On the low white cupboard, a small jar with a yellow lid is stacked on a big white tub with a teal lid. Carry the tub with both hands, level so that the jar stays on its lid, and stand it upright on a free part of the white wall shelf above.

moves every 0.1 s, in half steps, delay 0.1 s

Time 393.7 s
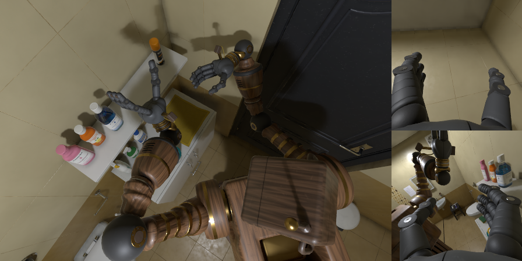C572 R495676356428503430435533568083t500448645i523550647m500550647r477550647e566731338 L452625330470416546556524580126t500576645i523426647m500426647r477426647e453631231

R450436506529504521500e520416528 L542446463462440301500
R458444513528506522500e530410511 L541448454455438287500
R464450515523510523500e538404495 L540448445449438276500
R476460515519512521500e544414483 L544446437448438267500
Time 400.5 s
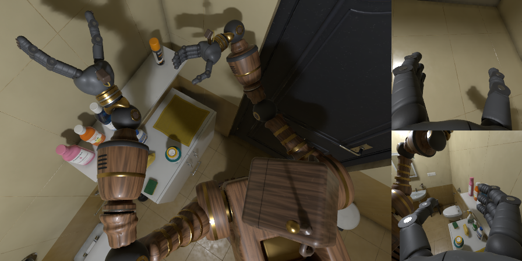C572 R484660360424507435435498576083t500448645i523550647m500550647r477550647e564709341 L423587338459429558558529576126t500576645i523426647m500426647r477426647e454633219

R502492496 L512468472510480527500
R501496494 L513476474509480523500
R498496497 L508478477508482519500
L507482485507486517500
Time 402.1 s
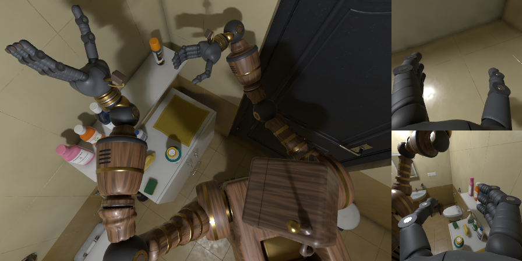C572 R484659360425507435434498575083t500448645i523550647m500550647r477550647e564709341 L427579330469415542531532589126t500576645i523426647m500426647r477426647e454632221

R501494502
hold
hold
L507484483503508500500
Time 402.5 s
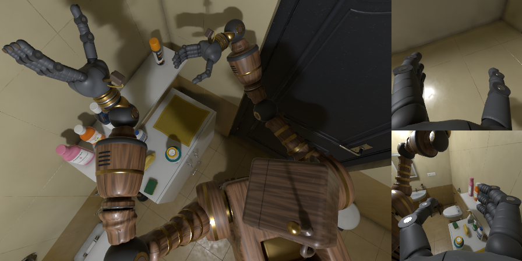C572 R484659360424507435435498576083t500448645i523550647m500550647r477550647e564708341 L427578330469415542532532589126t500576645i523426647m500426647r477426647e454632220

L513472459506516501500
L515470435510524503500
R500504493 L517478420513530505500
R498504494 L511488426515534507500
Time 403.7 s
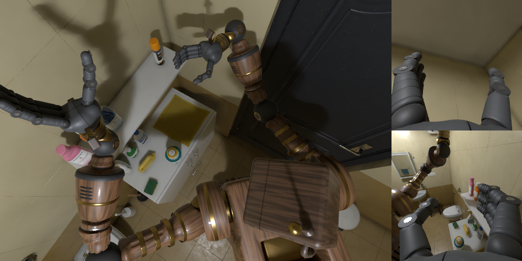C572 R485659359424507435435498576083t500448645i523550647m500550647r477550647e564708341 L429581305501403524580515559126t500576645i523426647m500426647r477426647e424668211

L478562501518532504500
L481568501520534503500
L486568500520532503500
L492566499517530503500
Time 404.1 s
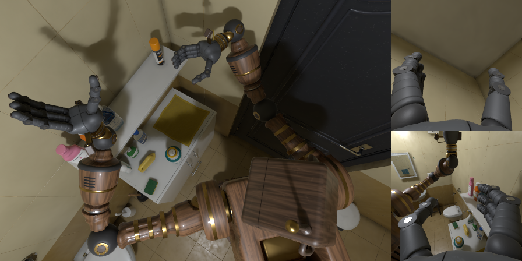C572 R484659360424507435435498576083t500448645i523550647m500550647r477550647e564708341 L424597305508401507593510536126t500576645i523426647m500426647r477426647e413692223

L496562498515528504500e485564535
L497564492518526504500e493544525
R500502497 L497578492518528504500e492594547
R501500502 L502578499520532503500e498644580
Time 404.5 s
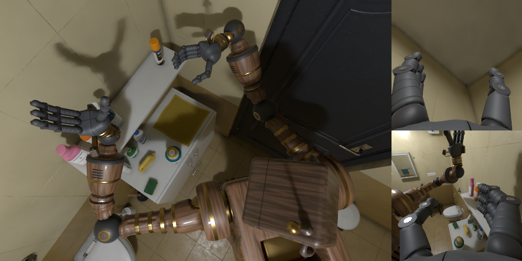C572 R484659359425507435435497576083t500448645i523550647m500550647r477550647e564709341 L423613303510401493598509517126t500576645i523426647m500426647r477426647e410708231

L503576505520532503500
R502498506 L506574505519532506500
L512572496520532508500
L516566488522530507500
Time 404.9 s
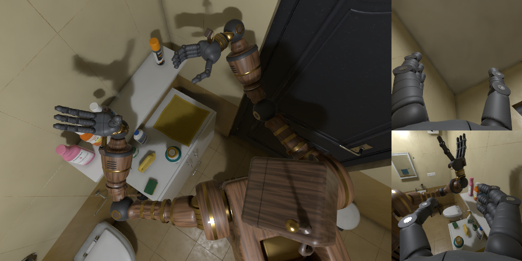C572 R484659361424507435435498576083t500448645i523550647m500550647r477550647e564708341 L424629304510403476599511494126t500576645i523426647m500426647r477426647e413732245

L518562485522530507500
R499504496 L515560487519528506500
L511548492516522506500
L507528495511514505500
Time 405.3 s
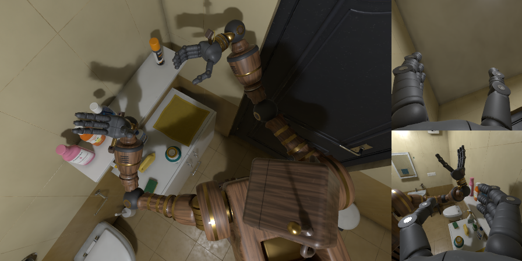C572 R484659360424507435435498576083t500448645i523550647m500550647r477550647e564709341 L427642301507408461595517476126t500576645i523426647m500426647r477426647e419746254

L503510498
hold
hold
R500498497
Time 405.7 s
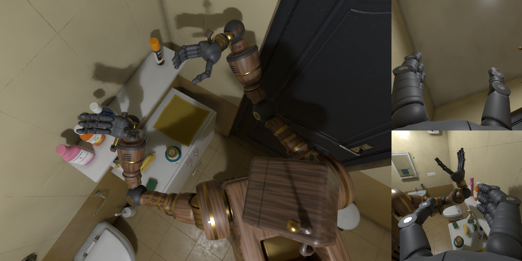C572 R484660360424507435435498576083t500448645i523550647m500550647r477550647e564709341 L428644301507409459595519474126t500576645i523426647m500426647r477426647e420747255

R502494496 L502494496
R500498497 L500500497503502500500
R497492500 L504508495507508503500
R497488502 L507522495511516505500
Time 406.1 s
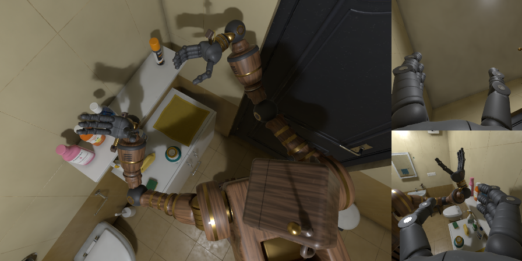C572 R484659359424507435435498576083t500448645i523550647m500550647r477550647e564708341 L428644300506410456594520472126t500576645i523426647m500426647r477426647e421748257

R501486502 L514534492517526507500
R503488500 L520542486526532509500
R502486499 L522540482533538511500
R503484498 L521536481536542516500
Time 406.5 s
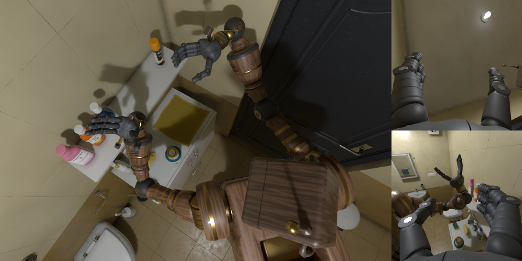C572 R484656360425507435435498576083t500448645i523550647m500550647r477550647e565705341 L431653297500420440583533455126t500576645i523426647m500426647r477426647e430757269

R503484498 L518528480537542518500
R502490496 L512524479539540517500
R500490497 L505516479540540518500
R501482502 L501502484540538518500
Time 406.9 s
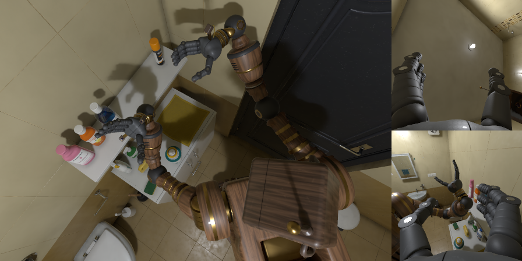C572 R484653359425507435435498576083t500448645i523550647m500550647r477550647e565703341 L433659292487439421561557446126t500576645i523426647m500426647r477426647e441761284

R502480503 L498494487542538517500
R503484500 L496492488543538519500
R502484499500502503500 L494490487541536520500
R500484497 L488486486541534520500
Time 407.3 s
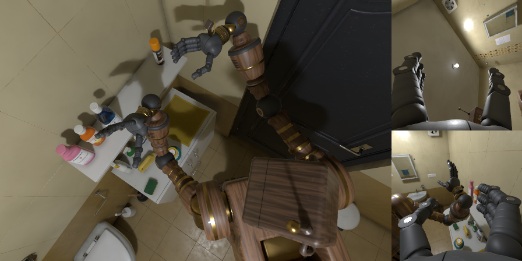C572 R484650360424506435435497576083t500448645i523550647m500550647r477550647e565699342 L432658290470463412537581454126t500576645i523426647m500426647r477426647e450755300

R499484496 L485484489543534519500
L484486492544534520500
R499490498 L483482497544532520500
R500488500 L484476502544532520500
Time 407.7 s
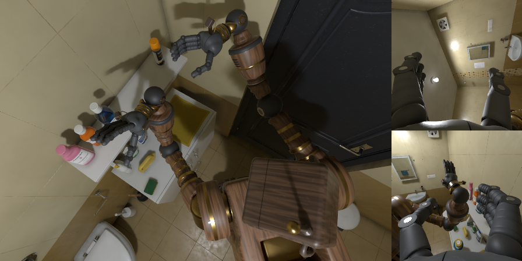C572 R484648360424506435435497576083t500448645i523550647m500550647r477550647e566698341 L429656288454484413517595474126t500576645i523426647m500426647r477426647e455747309

R502484499 L486472505544532520500
R502486499 L486470508545530522500
R502484499 L487464509545530522500
R502484499 L489462513545530522500
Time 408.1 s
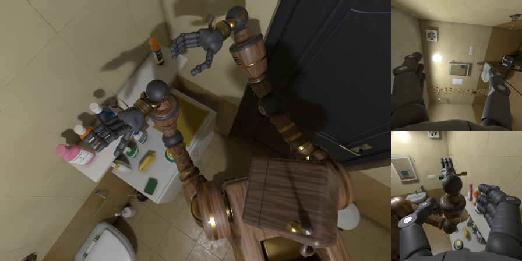C572 R484644360424506435435497576083t500448645i523550647m500550647r477550647e566693341 L424649290433505426496599510126t500576645i523426647m500426647r477426647e462730320

R499484498 L493460517544530520500
R499484498 L495456521545530519500
R502486499 L499452523547528521500
R503480498500502500500 L505444524547528521500
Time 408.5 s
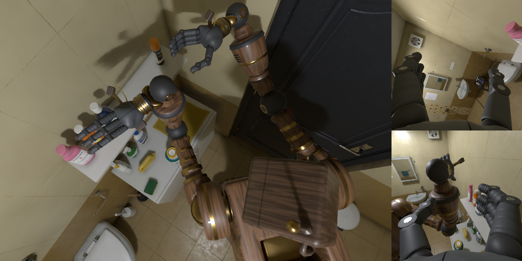C572 R484641360424506435435497576083t500448645i523550647m500550647r477550647e567689341 L423640296417517446488588546126t500576645i523426647m500426647r477426647e470716326

R502484496 L510444525547528518500
R501488494 L516444526547528518500
R499482498 L519436531547528518500
R497480502 L523432535549530517500
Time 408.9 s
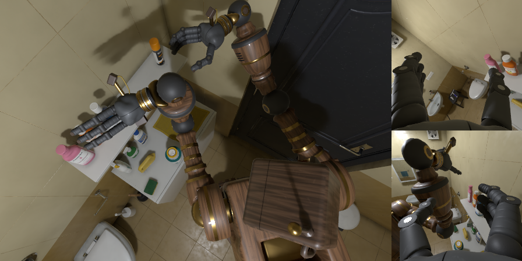C572 R484638359423506436436497577083t500448645i523550647m500550647r477550647e568686340 L425629302407520469490567573126t500576645i523426647m500426647r477426647e476704328

R497484502 L531434534549530514500
R499486498 L540432533549530514500
R502484496 L551428530548530513500
R503484498 L558426530548532513500
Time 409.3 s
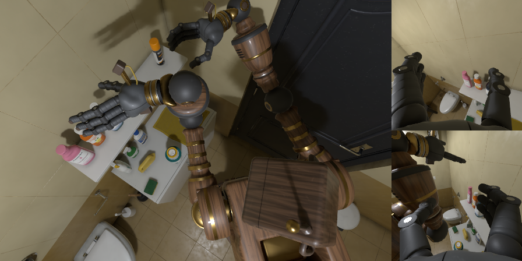C572 R484634360424506436436497576083t500448645i523550647m500550647r477550647e569679338 L434612311401515501505531595126t500576645i523426647m500426647r477426647e488687328

R503488498498502501500 L567430529549532510500
R502490499 L570432526547532508500
R501490502 L568436523541530506500
R500488500 L560444516533526506500
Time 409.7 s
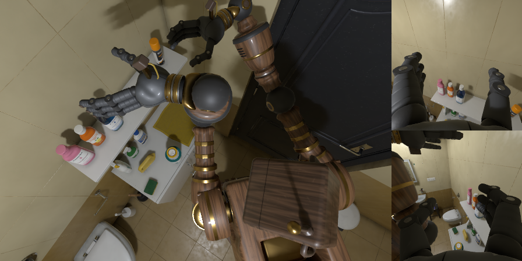C572 R484632360423505436436497577083t500448645i523550647m500550647r477550647e569676338 L449596318404504527527498596126t500576645i523426647m500426647r477426647e500676326

R499492498 L550458509525520504500
R499494498 L536470502518514502500
R499494496 L518484497
R500492497 L504490499503502500500
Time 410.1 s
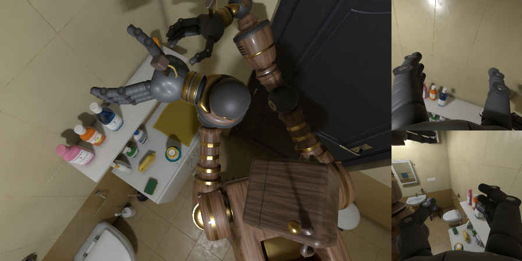C572 R484630359423505436436497577083t500448645i523550647m500550647r477550647e569673337 L457589319407498538537485591126t500576645i523426647m500426647r477426647e505672324

R500496503
hold
L501500502
R502498499 L502500499
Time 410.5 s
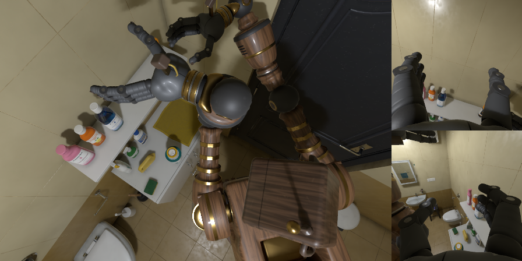C572 R484630360423505437436498577083t500448645i523550647m500550647r477550647e570672336 L457589320407498538538485591126t500576645i523426647m500426647r477426647e505671324

hold
L501500494
R498506497 L499510496
L499512498
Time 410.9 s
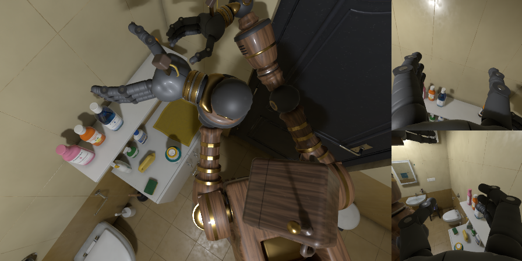C572 R484630359423505437436497577083t500448645i523550647m500550647r477550647e570673337 L458590319407498538538484591126t500576645i523426647m500426647r477426647e505672324

R500502503 L500508503
hold
R504492495 L504494495
R504496492 L504496492
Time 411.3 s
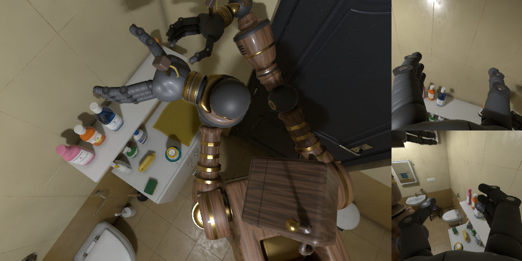C572 R484630360423505437436498577083t500448645i523550647m500550647r477550647e570672336 L458591320407498538538485591126t500576645i523426647m500426647r477426647e506673324

R500496493 L500496493
R496506501e500500497 L497506500
R495516503e500512500 L495516503e498514501
R498526504e498524501 L498524504e500522500
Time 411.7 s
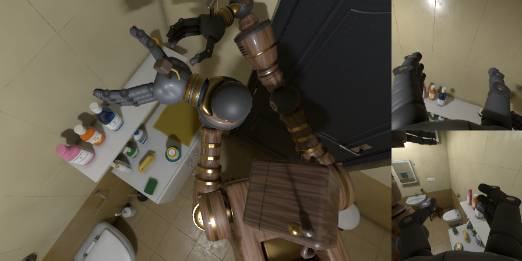C572 R484632360423505436436497577083t500448645i523550647m500550647r477550647e570673336 L457592319407498538537484591126t500576645i523426647m500426647r477426647e506674324

R500528500e500530500 L501526502e499526498
R503534498e500538500 L503532498e500534500
R504540495e498552504 L502540496e500542500
R503548498e497568510 L502548496e502550503
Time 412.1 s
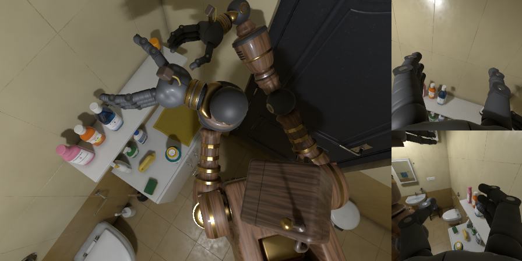C572 R484639360423505436436497577083t500448645i523550647m500550647r477550647e570682337 L457600319407498538537485591126t500576645i523426647m500426647r477426647e506682324

R500554500e495574511 L500554500e503552505
R500550503e497562507 L500550503e502548503
R500540500e500540500 L500540503e500540500
R501538494e500540500 L500540497e500540500
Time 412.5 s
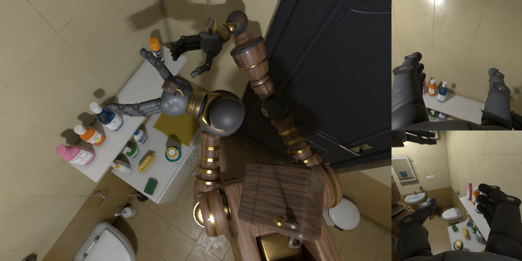C572 R483651361423505436436498577083t500448645i523550647m500550647r477550647e569695338 L457611320407498537537485592126t500576645i523426647m500426647r477426647e506693325

R501536492e500538500 L501538492e499540498
R502538496e500540500 L502538496e500540500
R504538502e502538499 L501538502e500538500
R502542506e501542502 L501542504e500540500
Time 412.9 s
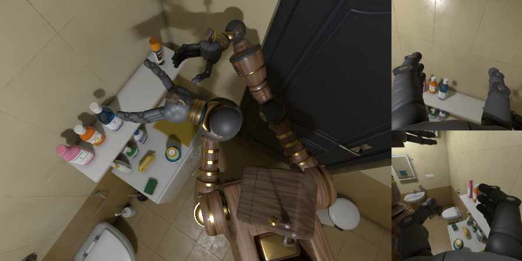C572 R484659359423505436436497577083t500448645i523550647m500550647r477550647e569704338 L457620319407498538538484591126t500576645i523426647m500426647r477426647e506702325

R500540503e500540500 L501540504e500540500
R500538497e499538498 L502538499e500538500
R501540494e500540500 L501540494e499540498
R498542494e499544498 L500542493e497542500
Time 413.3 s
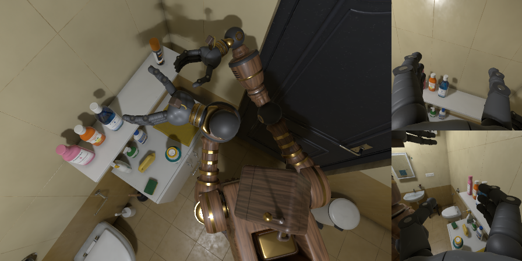C572 R484668360423505436436497577083t500448645i523550647m500550647r477550647e569713338 L457629320407498538538485591126t500576645i523426647m500426647r477426647e506711325

R499544498e500544500 L499542496e498544501
R500540500e500538500 L500540500e499540498
R500540500e502538499 L500540503e500540500
R502540499e500542500 L500542500e500542500
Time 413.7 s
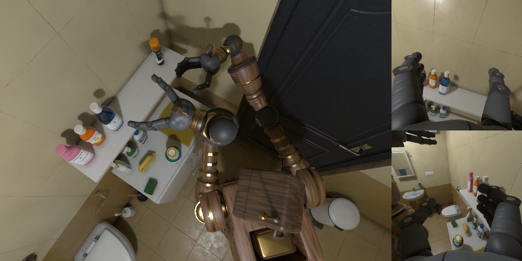C572 R484678360423505436436497577083t500448645i523550647m500550647r477550647e569722338 L457638320407498538538485591126t500576645i523426647m500426647r477426647e506720325

R500542497e500544500 L500542497e500542500
R500544497e500544500 L500542497e500542500
R500544500e500544500 L502544499e500544500
R500542500e500542500 L500542500e500542500
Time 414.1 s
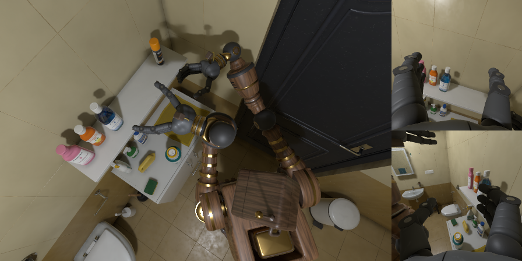C572 R484687360423505436436497577083t500448645i523550647m500550647r477550647e569732338 L457648319407498538537485591126t500576645i523426647m500426647r477426647e506730325

R500540500e500538500 L500540500e500540500
R500538497e500540500 L500540497e500540500
R503538493e500542500 L503538493e500540500
R500538497e502538499 L500538497e499540498
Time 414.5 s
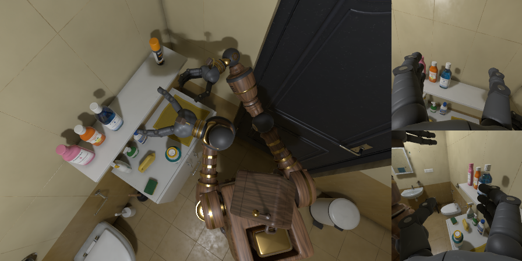C572 R484696359423505437436497577083t500448645i523550647m500550647r477550647e569741338 L458657319407498538538485591126t500576645i523426647m500426647r477426647e506739325

R498536501e503522493 L498536501e496534498
R498528501e507500485 L497528502e495528496
R499518498e505500489 L499518498e496520498
R502508496e501506502 L501508494
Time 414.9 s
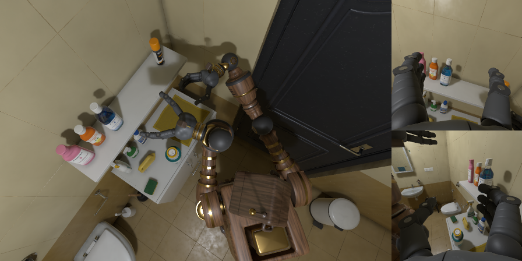C572 R484703360423505436436498577083t500448645i523550647m500550647r477550647e570744336 L457663320407498538537485591126t500576645i523426647m500426647r477426647e506745324

Re499508506
L503502500
hold
hold
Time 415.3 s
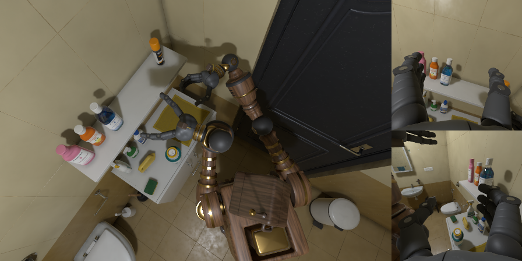C572 R484703360423505436436497577083t500448645i523550647m500550647r477550647e570746337 L457663320407498538538485591126t500576645i523426647m500426647r477426647e506746324

hold
hold
R500506500e500506500 L500506497
R500516500e500516500 L500516500e500516500
